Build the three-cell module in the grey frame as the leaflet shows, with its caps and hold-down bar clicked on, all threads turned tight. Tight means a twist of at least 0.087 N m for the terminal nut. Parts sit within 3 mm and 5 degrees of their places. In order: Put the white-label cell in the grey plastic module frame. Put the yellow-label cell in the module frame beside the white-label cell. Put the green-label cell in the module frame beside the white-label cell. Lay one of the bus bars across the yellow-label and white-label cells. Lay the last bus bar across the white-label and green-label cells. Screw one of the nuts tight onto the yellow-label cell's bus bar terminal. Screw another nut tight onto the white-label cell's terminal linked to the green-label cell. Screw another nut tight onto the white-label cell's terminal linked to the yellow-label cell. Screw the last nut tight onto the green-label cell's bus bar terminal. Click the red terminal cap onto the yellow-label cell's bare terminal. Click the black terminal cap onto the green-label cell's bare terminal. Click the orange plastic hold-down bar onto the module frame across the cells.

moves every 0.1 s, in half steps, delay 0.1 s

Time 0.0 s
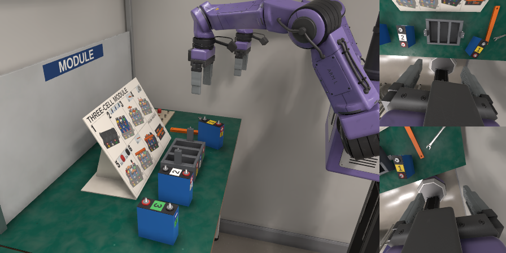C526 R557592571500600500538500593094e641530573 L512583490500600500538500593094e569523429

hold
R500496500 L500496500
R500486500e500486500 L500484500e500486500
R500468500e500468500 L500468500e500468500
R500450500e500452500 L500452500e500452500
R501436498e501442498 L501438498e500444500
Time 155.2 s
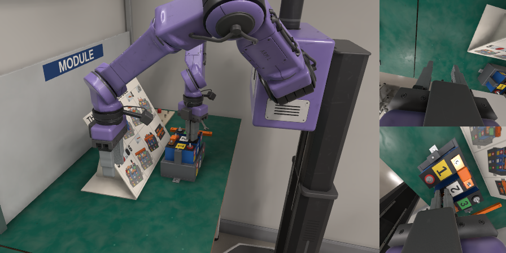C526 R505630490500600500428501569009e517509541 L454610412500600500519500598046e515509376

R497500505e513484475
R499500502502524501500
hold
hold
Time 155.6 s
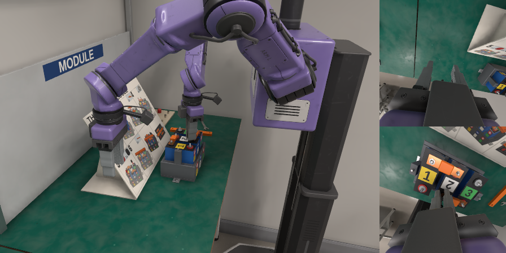C526 R504630491500600500465500594009e520506536 L454610412500600500519500598046e515509376

hold
R501500498500472500504
R503500495500442500500
R505500494500404500500e478528543
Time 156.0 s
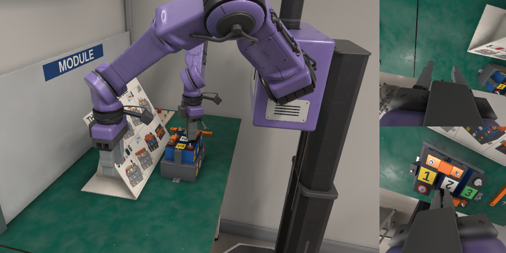C526 R504630491500600500464500593011e520506536 L454610412500600500519500598046e515509376

R506500492500378500500e472538553
R508500493500360500500e471544559
R510500494500354500500e473546556
R513500498500352500500e477548553
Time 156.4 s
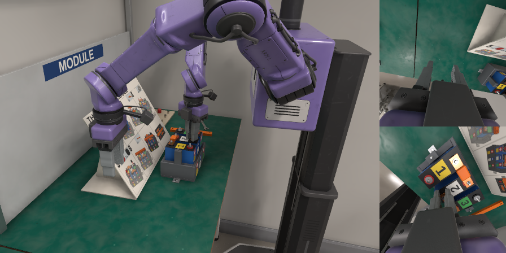C526 R505630490500600500417500556013e516511543 L454610412500600500519500598046e515509376

R513500500500350500500e480548551
R512500502500350500500e483546550
R512500504500358500500e487546543
R507500504500396500500
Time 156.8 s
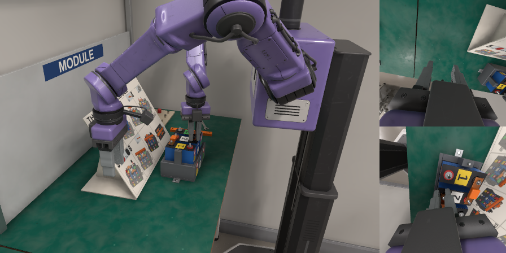C526 R507630490500600500403500476013e512518552 L454610412500600500519500598046e515509376

hold
R502500501
hold
hold
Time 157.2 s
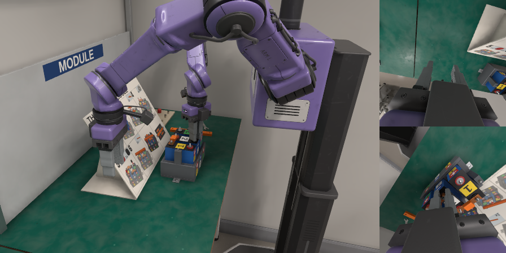C526 R508630490500600500423500436013e511522556 L454610412500600500519500598046e515509376

hold
R498500499500526500494
R496500498500556500500
R493500496500594500500e508472472
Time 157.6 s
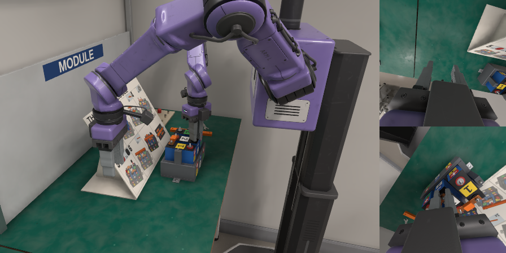C526 R508630490500600500422500438010e511522555 L454610412500600500519500598046e515509376

R490500497500622500500e511464463
R488500498500640500500e513462457
R487500500500648500500e519454451
R487500502500650500500e522454449
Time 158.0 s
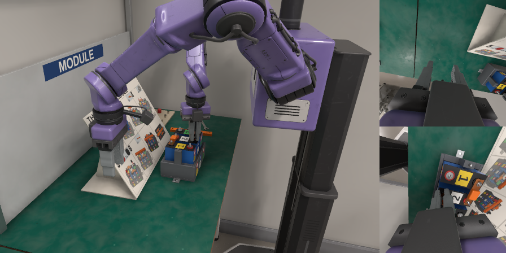C526 R507630489500600500400500493009e512517550 L454610412500600500519500598046e515509376

R488500505500650500500e526452446
R489500508502650501500e528454442
R491500509502642501500e530458443
R494498508501604503500e524470458
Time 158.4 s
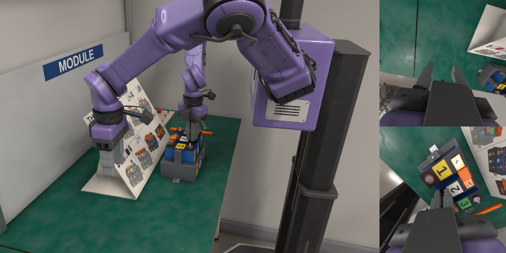C526 R505630490501600500428501569009e516510542 L454610412500600500519500598046e515509376

R497498505499558502500e515482476
hold
R499498502500506500500
hold
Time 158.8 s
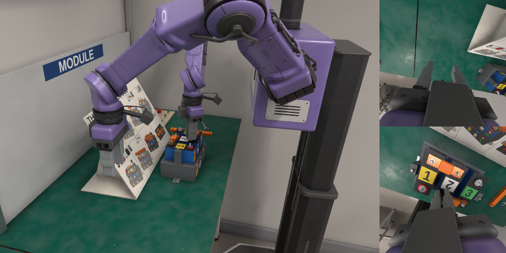C526 R504630491500600500466500594009e519506536 L454610412500600500519500598046e515509376

hold
hold
hold
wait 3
R499498497500474500504
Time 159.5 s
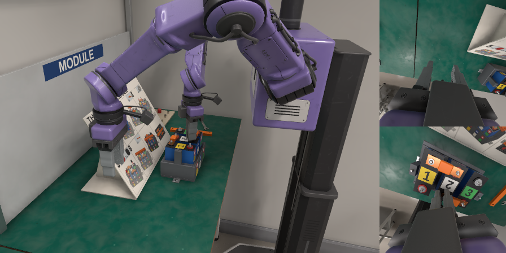C526 R504630491500600500466500594009e519506536 L454610412500600500519500598046e515509376

R502498496500444500500
R504498493500406500500e480526542
R508500493500378500500e475538552
R510500494500360500500e472544558
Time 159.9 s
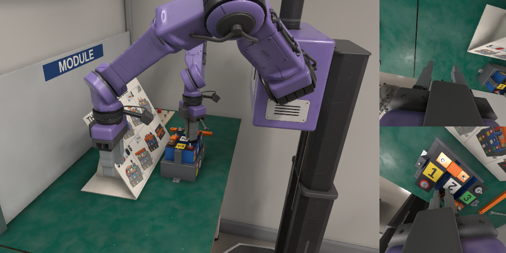C526 R505630490500600500437500578013e518508539 L454610412500600500519500598046e515509376

R510500494500354500500e474546554
R511500497500352500500e478548551
R513500498500350500500e480548551
R512500502500350500500e484548548
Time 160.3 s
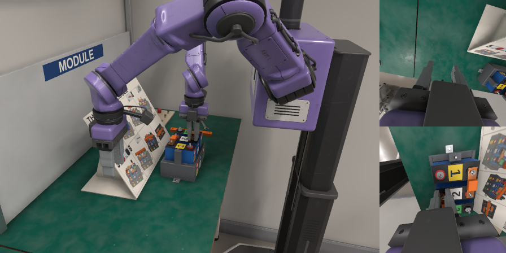C526 R506630490500600500400500508013e513515548 L454610412500600500519500598046e515509376

R513500505499358502500e488544545
R509500505499396502500
hold
hold
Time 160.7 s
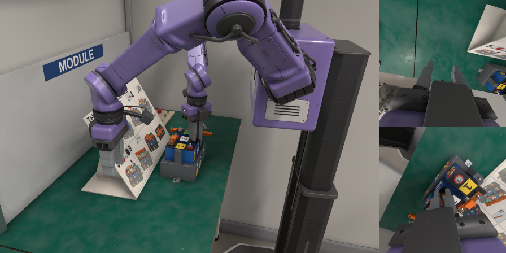C526 R508630490500600500420500440013e511522555 L454610412500600500519500598046e515509376

hold
hold
hold
R498500499500526500487
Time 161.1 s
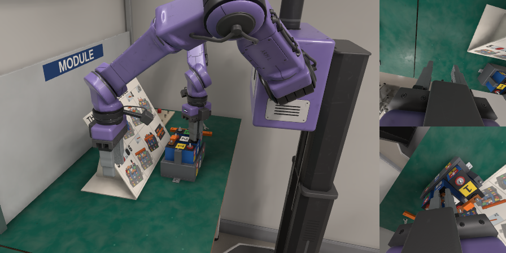C526 R508630490500600500423499436013e511523556 L454610412500600500519500598046e515509376

R496500498500556500500
R493500496500594500500e506472471
R490500497500622500500e510466464
R488500498500640500500e513460457
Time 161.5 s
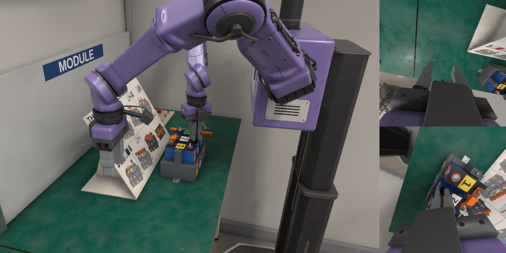C526 R507630490500600500407500464009e512520554 L454610412500600500519500598046e515509376

R487500500500648500500e518456453
R487500502500650500500e522454449
R488500505500650500500e526452446
R489500508500650500500e528452442
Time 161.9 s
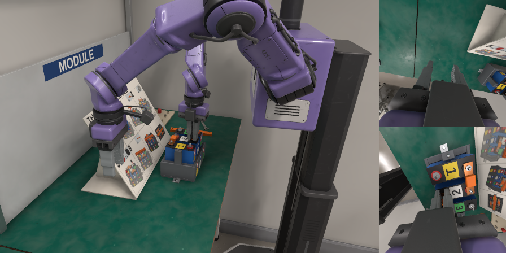C526 R506630490500600500410500544009e514514547 L454610412500600500519500598046e515509376

R491500509500642500500e530456443
R494500508500604500500e522470457
Re513484475
hold
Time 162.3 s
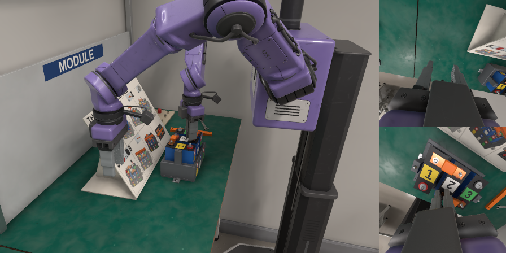C526 R504630491500600500461500592009e518507538 L455610412500600500519500598046e515509376

hold
hold
hold
R499500497502474501510
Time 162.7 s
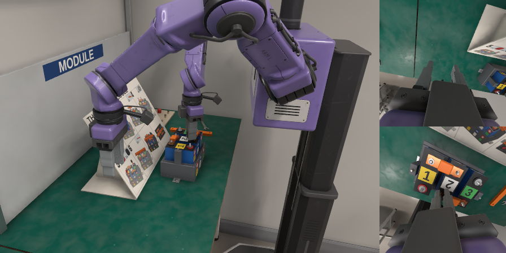C526 R504630491500600500466500594009e519506537 L455610412500600500519500598046e515509376

R500500496502444501504e488516523
R505500496502406501500
R508500493500378500500
R510500494500360500500e473544556
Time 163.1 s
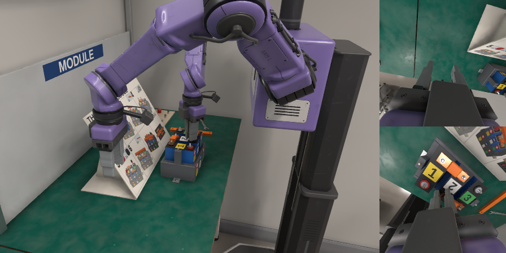C526 R505630490500600500438500578013e518508540 L454610412500600500519500598046e515510376

R510500494500352500500e472548558
R511500497500350500500e475550557
R512500499500350500500e480548551
R512500502500350500500e484548548
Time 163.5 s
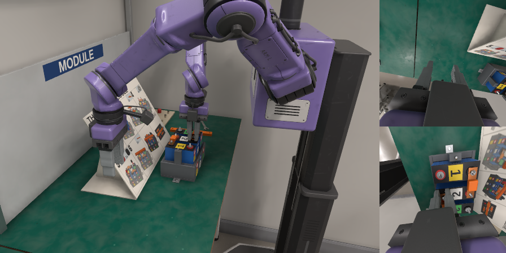C526 R506630490500600500400500508013e513515548 L454610412500600500519500598046e515509376

R512500504500358500500e488544544
R509500505500398500500
R505500503500442500500
hold
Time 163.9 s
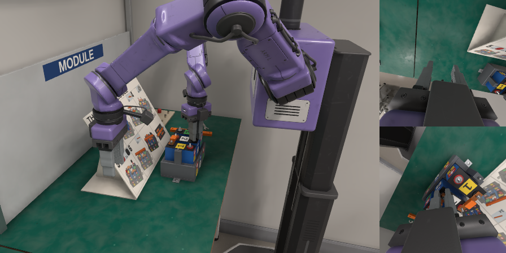C526 R508630490500600500420500441013e511522555 L454610412500600500519500598046e515510376

hold
hold
hold
R498500499500526500487
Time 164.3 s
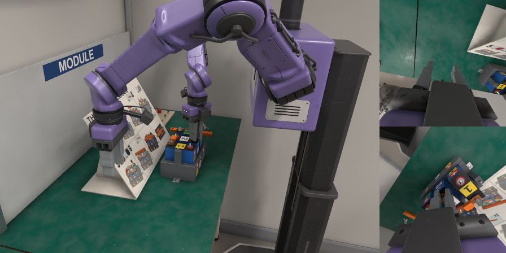C526 R508630490500600500423500436013e511523556 L454610412500600500519500598046e515510376

R495500497500556500500
R491500495500596500500e507472474
R488500496500622500500e509466466
R488500498500640500500e513458462
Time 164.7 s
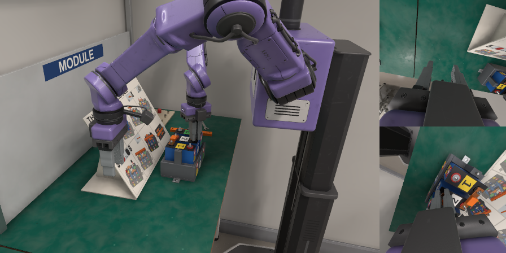C526 R507630490500600500407500465009e511521554 L455610412500600500519500598046e515510376

R487500500500648500500e517454455
R487500504500650500500e521452450
R487500507500646500500e524454449
R492500507502620501500e520462457
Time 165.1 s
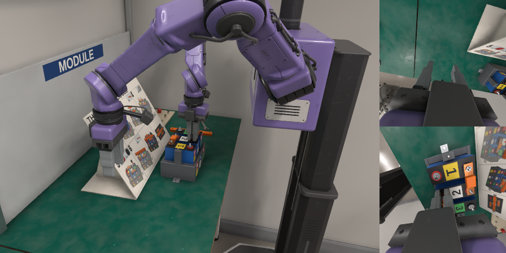C526 R505630490501600500410501543009e514514547 L454610412500600500519500598046e515509376

R495500506502590501500
R497500505502568501500
R497500505500556500500
R500500500500488500500
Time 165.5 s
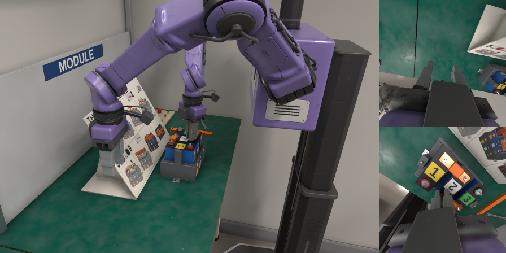C526 R504630490500600500442500582009e517509541 L454610412500600500519500598046e515509376

hold
hold
hold
hold
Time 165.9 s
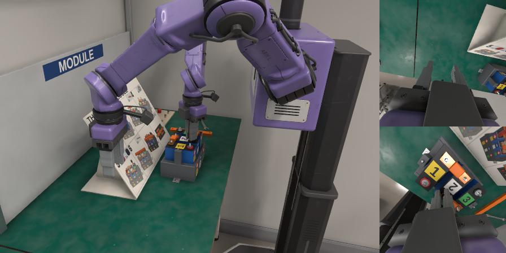C526 R505630490500600500437500577009e517509541 L454610412500600500519500598046e515509376

R500500500500498500510
R500498500500498500505
R500490500
R499480502500500500500
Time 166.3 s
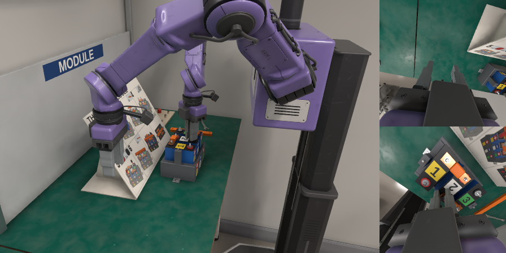C526 R504630490500600500436500577014e517509541 L454610412500600500519500598046e515509376

R497462514500508500500e516482533
R490452536500518500500
R480456573500536500500
R470472609500554500500
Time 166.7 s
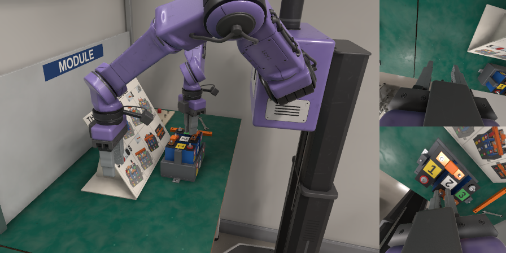C526 R504624493500600500440500580014e519506545 L454610412500600500519500598046e515509376

R462490634500568500500e541480582
R459506648500576500500e536490582
R456518653500580500500
R457528656500582500500
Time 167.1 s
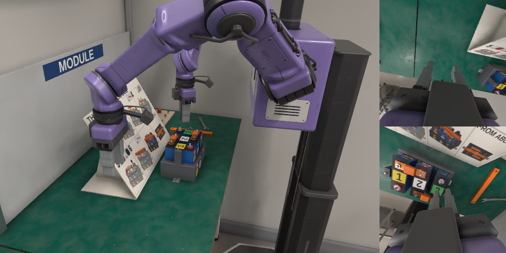C526 R497622514500600499473501596014e525503558 L454610412500600500519500598046e515510376

R456532658500582500500
R456536658503580499500e514520559
R454538657503580499500e510528559
R457542656503580499500e506536557
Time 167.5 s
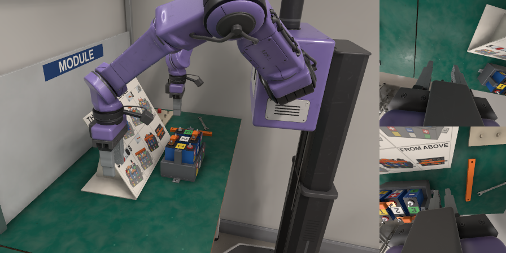C526 R490627539500600499518501598014e529504569 L454610412500600500519500598046e515509376

R457544656502580501500
R457546656502578501500
R455546655502578501500
R456546653502578501500
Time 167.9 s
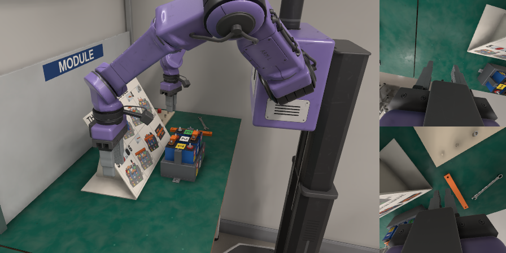C526 R483634564500600499558501581014e530510578 L454610412500600500519500598046e515509376

R458546650502576501500e495562545
R459546643502572501500
R466542626500564500500
R472534605500554500500
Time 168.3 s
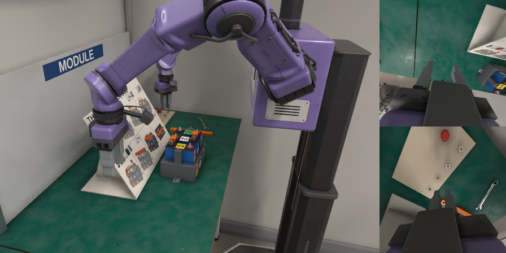C526 R476642587500600499586500550014e529520586 L454610412500600500519500598046e515509376

R479524575502540501500
R486516549502526501500
R491508527
hold
